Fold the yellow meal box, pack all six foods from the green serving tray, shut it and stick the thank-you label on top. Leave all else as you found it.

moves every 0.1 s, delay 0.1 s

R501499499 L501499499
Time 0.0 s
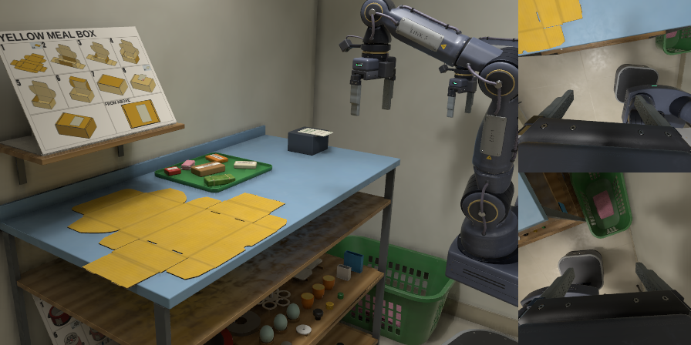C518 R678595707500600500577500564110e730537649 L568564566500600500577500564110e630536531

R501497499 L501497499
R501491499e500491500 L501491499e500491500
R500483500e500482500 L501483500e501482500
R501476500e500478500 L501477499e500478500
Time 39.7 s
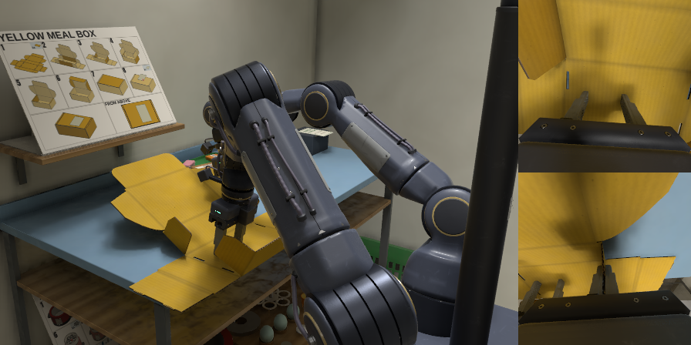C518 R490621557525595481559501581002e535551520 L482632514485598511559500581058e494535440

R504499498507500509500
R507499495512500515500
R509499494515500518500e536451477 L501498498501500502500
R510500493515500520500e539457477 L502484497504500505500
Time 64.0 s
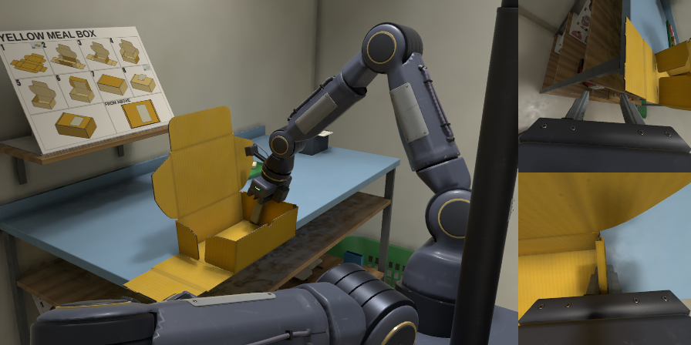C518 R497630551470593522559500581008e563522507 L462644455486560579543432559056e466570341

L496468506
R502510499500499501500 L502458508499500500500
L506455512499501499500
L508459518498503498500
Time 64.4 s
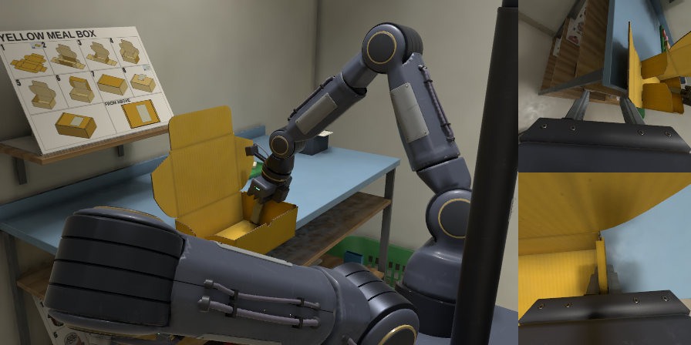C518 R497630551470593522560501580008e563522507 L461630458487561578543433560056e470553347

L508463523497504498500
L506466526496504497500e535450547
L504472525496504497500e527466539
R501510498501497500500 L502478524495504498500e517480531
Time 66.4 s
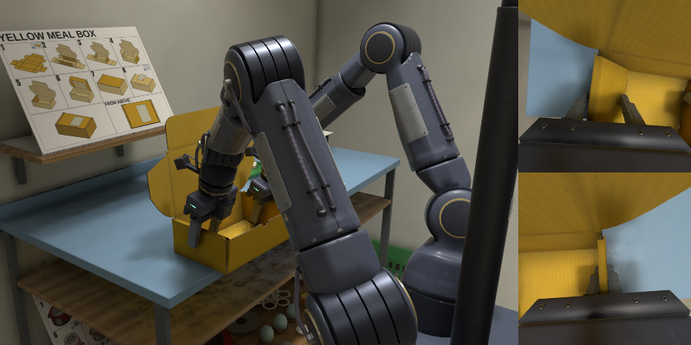C518 R497630551470593523560499580009e562522506 L468624507475594524559495581056e500524429

L495523502499500503500
L498520501
L500517500
L500516499
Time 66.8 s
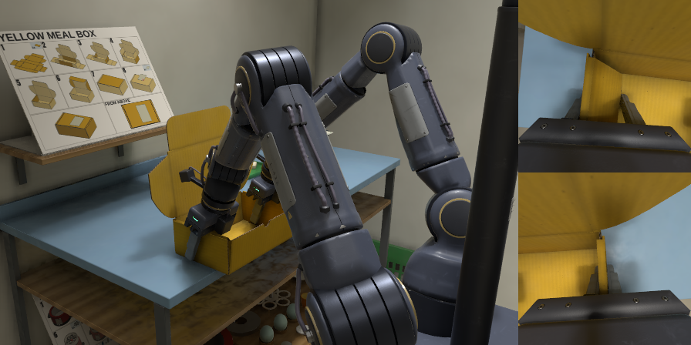C518 R497630551470593523560500580009e562522507 L467631509470593522559500581056e503528437

L500514499
L499510499
L499506500
hold
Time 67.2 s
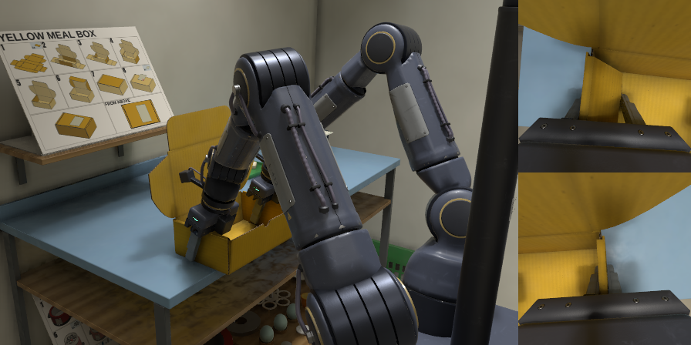C518 R497630551470593523560500580009e562522507 L467631508471594520559501581056e503529438

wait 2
L499501500502500501490
L498497499502500501490
L494497492502499501460
L489498485501499501460
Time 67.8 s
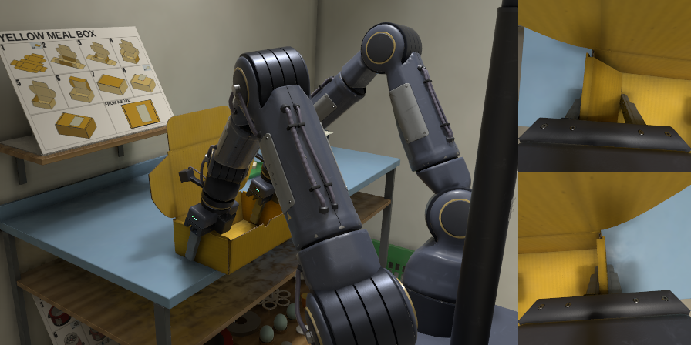C518 R497630551470592523560500580009e562522506 L467631508471593521559500581056e503528437

L492500489501500501460
hold
L498502498
L500504500
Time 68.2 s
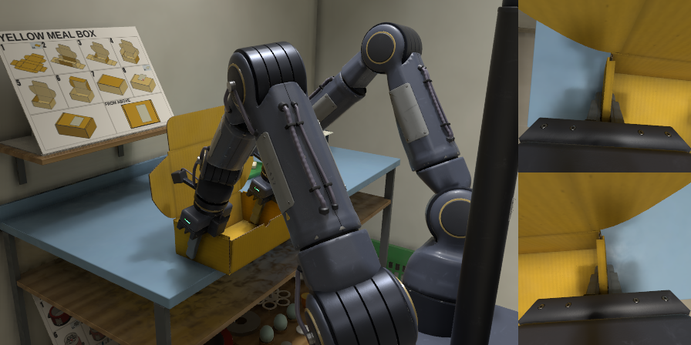C518 R497630551470592523560500580009e562522507 L464630504471593523559499580009e501526433

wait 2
R502509499500498500514 L500508500500499501515
R502510500 L500511500
R501513500 L500515500
R502516500 L499516500500499501496
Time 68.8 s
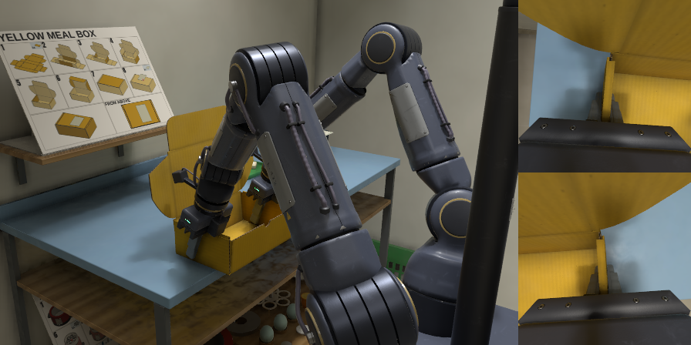C518 R497630551470592523560500580009e562522507 L464631504471593522560500580014e501527434

R502518500500498500505 L499515500
R502517501500499501489 L499516500
R501517501
L498515500
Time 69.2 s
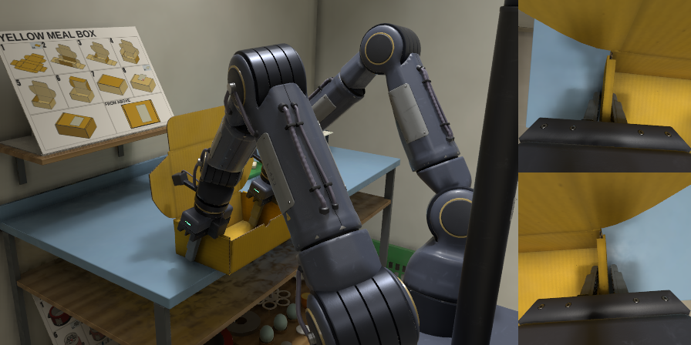C518 R497631551470593521559500581014e561522508 L464631504471593522560499580011e500527435

R501512501501499501500 L498511500
R501508501 L498507500501499502500
R501507501 L498506500
hold
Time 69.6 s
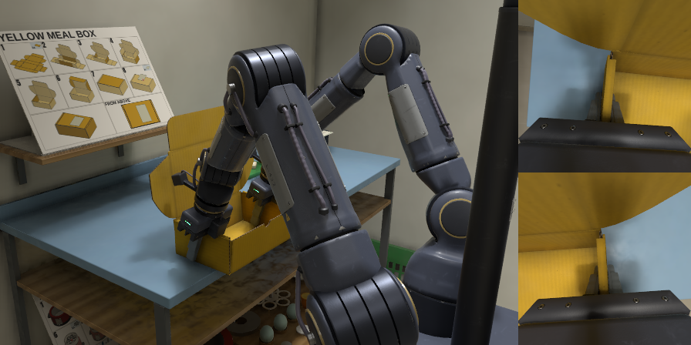C518 R497631551472594521559500581011e561523507 L464631504472594521559500581011e501527434

hold
R501508501501499502495 L499506500501500502490
R501508501501499502495
R501508501501499502495 L499507500
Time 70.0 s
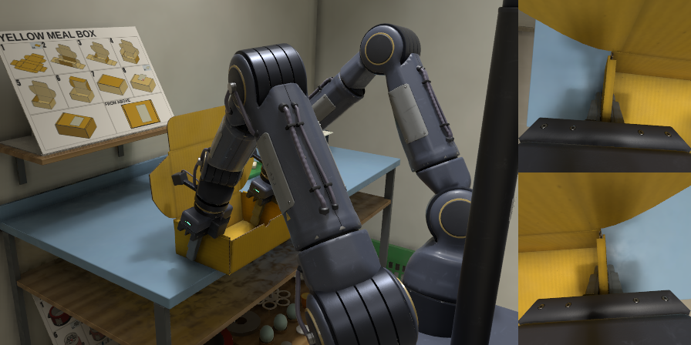C518 R497631551471593521559500581011e561522507 L464631504471593522559499581010e501527434

R500508501501499502495
R500508501501499502495
R500508501501499502495
R501504501 L500503500501500501500
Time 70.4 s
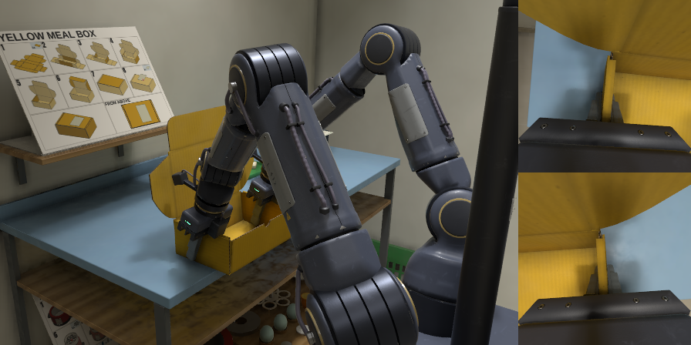C518 R497631551471593521559500581009e561522507 L464631504471593522559500581009e501527434

R501496501501501502500 L501495500501501501500
R501492501 L501491500501502501500
R502493500501501501500
L502497498
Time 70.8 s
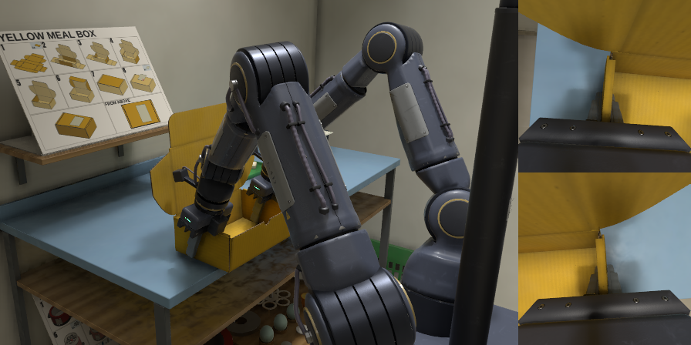C518 R497629551470593522560500580009e563522507 L464629505470593523560500580009e502526433

hold
hold
B500498502
B498493507
B497486515
